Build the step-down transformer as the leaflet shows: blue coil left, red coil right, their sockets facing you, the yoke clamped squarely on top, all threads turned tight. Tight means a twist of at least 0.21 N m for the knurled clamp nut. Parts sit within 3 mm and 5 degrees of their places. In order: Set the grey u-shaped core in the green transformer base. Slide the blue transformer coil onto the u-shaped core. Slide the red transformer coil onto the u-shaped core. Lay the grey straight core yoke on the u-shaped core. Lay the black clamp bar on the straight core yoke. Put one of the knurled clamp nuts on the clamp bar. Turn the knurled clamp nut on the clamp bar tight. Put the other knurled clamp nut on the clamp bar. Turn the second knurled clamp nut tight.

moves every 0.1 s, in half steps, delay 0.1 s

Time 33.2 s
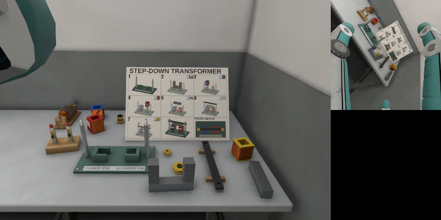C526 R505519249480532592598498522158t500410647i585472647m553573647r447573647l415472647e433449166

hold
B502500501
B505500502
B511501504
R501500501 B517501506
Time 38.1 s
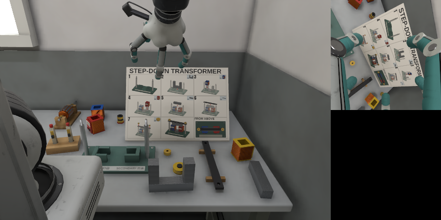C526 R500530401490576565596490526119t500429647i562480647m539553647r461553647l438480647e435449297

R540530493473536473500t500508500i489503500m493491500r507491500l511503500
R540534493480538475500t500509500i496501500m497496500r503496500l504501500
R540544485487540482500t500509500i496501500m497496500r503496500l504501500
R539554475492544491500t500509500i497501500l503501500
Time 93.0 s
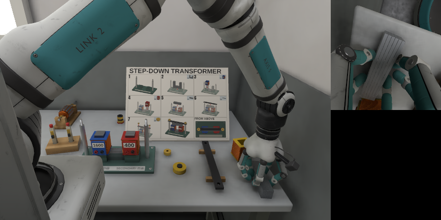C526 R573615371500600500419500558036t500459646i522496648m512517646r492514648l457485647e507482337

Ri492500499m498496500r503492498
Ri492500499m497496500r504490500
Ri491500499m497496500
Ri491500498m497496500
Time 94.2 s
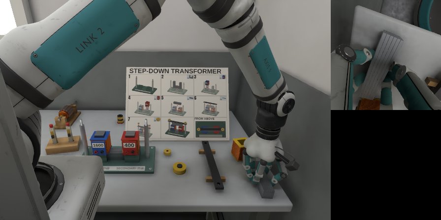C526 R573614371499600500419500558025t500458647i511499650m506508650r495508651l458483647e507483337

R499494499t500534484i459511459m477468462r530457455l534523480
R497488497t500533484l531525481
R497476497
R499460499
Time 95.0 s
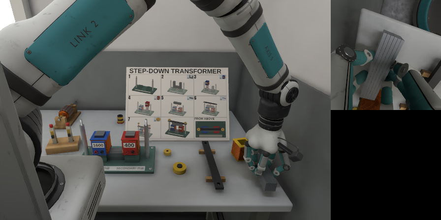C526 R573606371499600500419500558021t500460646i511499648m505505646r497508651l465482645e504478335

hold
Rt500532485i457510458r530456453l530527481
hold
R496488498
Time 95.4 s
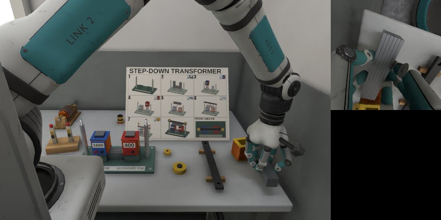C526 R573603371499600500419499558021t500460646i511499648m505506646r497508651l465482645e503477335

R490476501501504499500l529528481
R480462502501508499500
R460448507501512499500
R441436513500518500500
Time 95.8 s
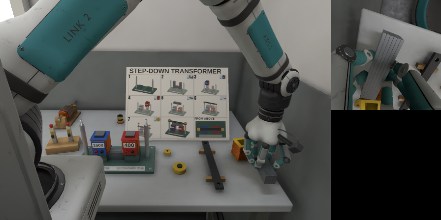C526 R571600372499600500420499560021t500460646i511499648m505506646r497508651l465483645e500474334

R424428518499524499500t500531485i457509458l528529481
R413424520499530499500t500531486r531454449
R404426523500534500500
R401430523501538501500
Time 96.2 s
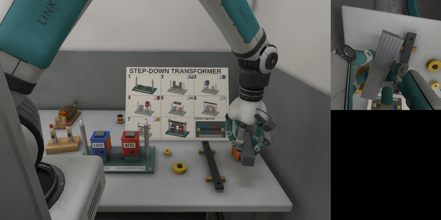C526 R556586376500600500432500574021t500460646i511499648m505505646r497508651l465483645e486463331

R400434521501540501500l527530481
R399436523500542500500
R397438524500544500500
R396442525501544501500
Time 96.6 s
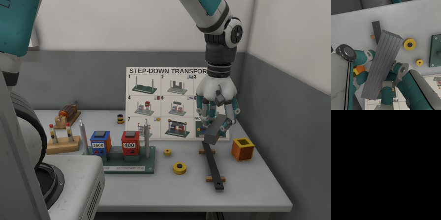C526 R537575380500600501453499588021t500460646i511499648m505505646r498508651l465483645e469454325

R393446525501546501500r531454448l527531482
R393450525500546500500
R391456526500544500500
R388462526501544501500
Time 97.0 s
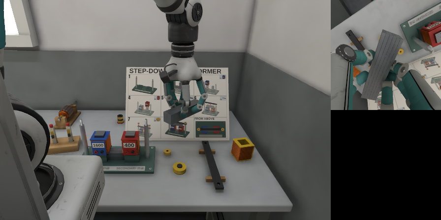C526 R511562387501600501490499599021t500460646i512499649m505505646r498508651l465484645e455450317

R387472528501544501500t500530487r530453447l526531482
R387482528500542503500
R387500528500540503500
R391518526501536501500
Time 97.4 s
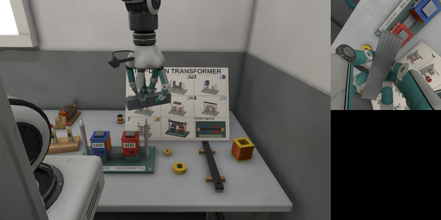C526 R487557393501600501523498597021t500460646i512499649m505505646r498508651l465484645e447449310

R406546524501532501500r530453446l525532481
R423570519500530503500
R449582512500524503500
R471580507499516501500
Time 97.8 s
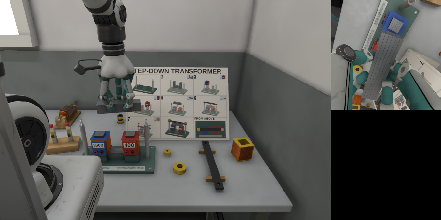C526 R466568398501600502547498588021t500460646i512499649m505505646r498508651l465484645e447449314

R487564501499508501500l524533482
R497542500
R501518499
hold
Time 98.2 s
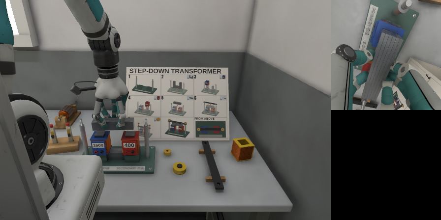C526 R461583399501600501553499585022t500460646i512499649m505505646r498508651l465484645e448451325

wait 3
Rt501529487i456509457r530452445
R503494497
hold
R503494497
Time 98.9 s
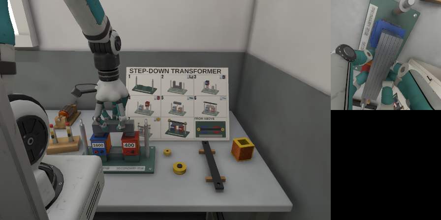C526 R462584399501600501553499585021t500460646i512499649m505505646r498508651l465484645e449451325

hold
hold
R502498496501504501500
R502504496501506501500t501529487i456509456l523534482
R502506496501504501500
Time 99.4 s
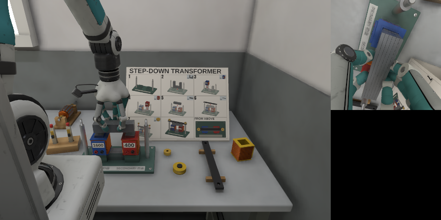C526 R462584399500600502554498584021t500460646i512499649m505505646r498508651l465484645e449451325

R501506499
R501502499
hold
hold
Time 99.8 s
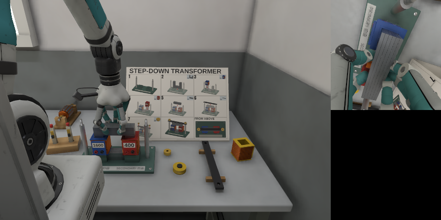C526 R462587399500600502556498583021t500460646i512499649m505505646r498508651l465484645e449451327

R500500497t501515495i473506481m486482483r518471478l515517493
Rt500499500i499500500m500499500r499500500l501500500
Ri500499500m500500499l499500500
Ri500500499m500500499r499500498
Rt500500499i499500499r500499497l499501500
Ri499499499m500499499r500499497l499501500
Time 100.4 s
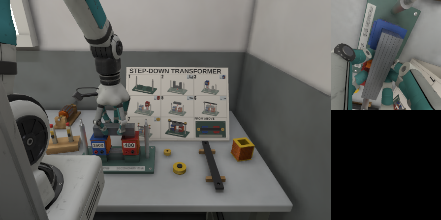C526 R462586399500600502556498583028t500457646i515499650m507508648r496512652l464482645e449451327

Rt500499500i500499499m500500499r500500497l498501500
Rr500499498
R501494499i499499499
R501484499i498499499m500499500
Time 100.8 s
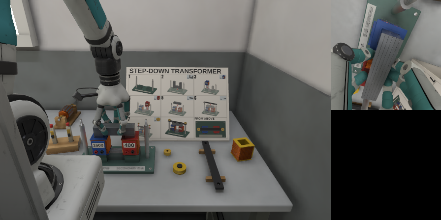C526 R462587399500600502556498583030t500456646i516498649m507509647r495513650l462482645e449451327

R503470497
R502460496
R500460497i497500499l501501500
R501468499i498500499m501501500r500498499l500501500
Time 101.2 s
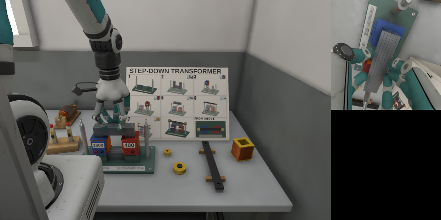C526 R462581399500600502556498583031t500456646i516497649m508508647r494513649l461483645e448450323

R501480499i501499498m502504500r498500498l500502501
R501490499t500501500i503497498m504507500r496502498l500503501
Rt500502500i506497498m506509500r495505498
Ri509496499m507510500r494507499l501503500
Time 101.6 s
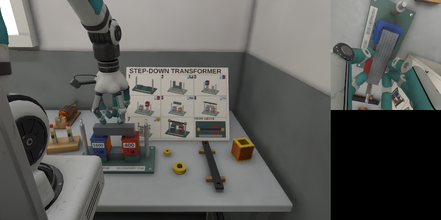C526 R462577399500600502556498583031t500456646i516496648m508510646r493512648l461484646e448450320

Rt500503500i511496500m507511500r493508499l502502500
R503490497503502500500t500496500i516494500m509514500r489513500l496500500
R506474497506502500500t500492500i516495500m509514500r488515500l492498500
R520460495511502498500t500491500i513495500m508512500r490514500l491497500
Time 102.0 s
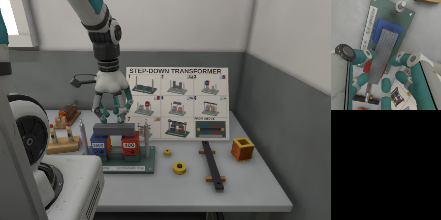C526 R462576399500600503556498583048t500458646i528491646m517523646r485521646l462487646e448450319

R543450491519504494500r494509500l495498500
R571450486529508490500t500499500l499500500
R597460484539510483500t500502500i502500500l501501500
R613478481541512476500l502501500
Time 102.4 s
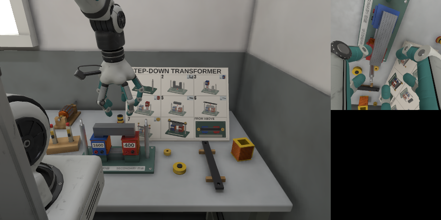C526 R471566398504598517559484579074t500449646i540487646m525535646r475534646l454485646e445449306

R621494481538514473500t500503500l503501500
R624508481527514476500t500503500l503501500
R625518483514516482500t500503500l503501500
R624530487500518489500t500503500l503501500
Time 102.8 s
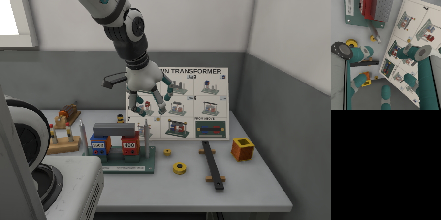C526 R497564395523588541560454565073t500453646i541487646m525535646r475535646l456486646e441449298

R621542487490518495500t500503500
R617552488480516505500l501500500
R609562489471514516500
R600572490466514523500
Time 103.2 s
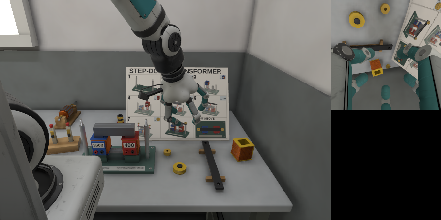C526 R523572392529590533566456561071t500456646i541487646m525535646r475535646l459487646e453449314

R585582492466514525500
R568586494469510526500
R547584495476508522500
R529578496484506515500
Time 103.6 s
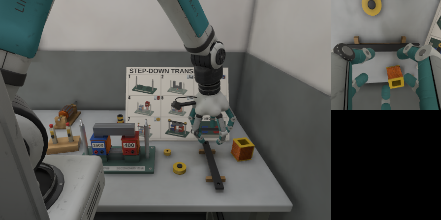C526 R541590390513599508577485561070t500457646i541487646m525535646r475535646l459487646e477460334

R513560496
R504540499
R499516499
R499502499
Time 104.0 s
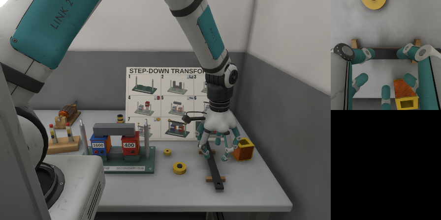C526 R545603389506600500580495560070t500457646i541487646m525535646r475535646l459487646e487468342

R499498499500500500500
hold
R499498499
hold
hold
R497498497
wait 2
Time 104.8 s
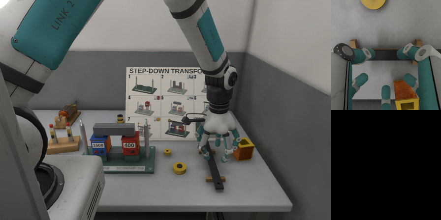C526 R545604389506600500580495560070t500457646i541487646m525535646r475535646l459487646e487469342

R496508498
R496522498
R497530500
R500530500
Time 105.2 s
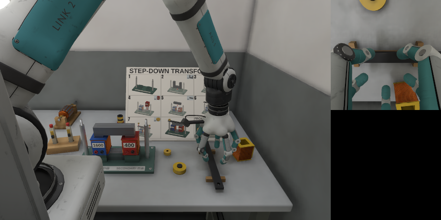C526 R545606389506600500580495560070t500457646i541487646m525535646r475535646l459487646e488470343

R499526499
R497518497
R499508499
hold
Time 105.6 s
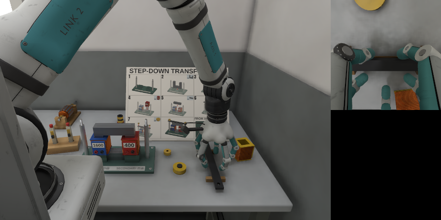C526 R545612389506600500580495560070t500457646i541487646m525535646r475535646l459487646e491473345

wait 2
Rt500502500i497501500m499498500r501498500l503501500
Rt500504500i496501500m498496500r502496500l504501500
Ri496501500l504501500
Rt500504500i496501500m498497500r502497500l504501500
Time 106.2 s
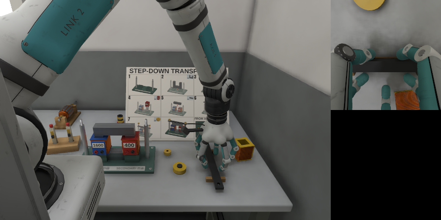C526 R545613389506600500580495560067t500458646i539488646m524534646r476533646l461487646e491473345

Rt500504500i496501500m498497500r503497500l504502500
Ri496501500m498497500r503497500l504502500
Rt500504500i496501500m498497500r503497500l504502500
Rt500504500i496501500m498497500r502497500l504501500
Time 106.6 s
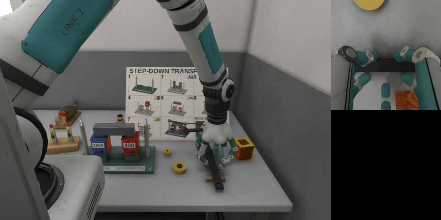C526 R545613389506600500580495560057t500463646i535489646m522530646r479530646l466489646e491473345

Ri496501500m498497500r502497500l504501500
Rt500504500i496502500m498497500r502497500l505501500
Rt500499500i501500500m497497500r502497500l505501500
Ri501500500m498496500r502497500l505501500
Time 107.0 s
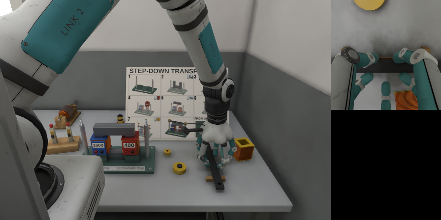C526 R545613389506600500580495560051t500466646i532489647m520527646r481526646l469491647e491473345

Rm498496500r502497500l506501499
Rm498496500r502497500l506501499
Rm497496500r502497500l506501500
Rm497495500r502497500l505501500
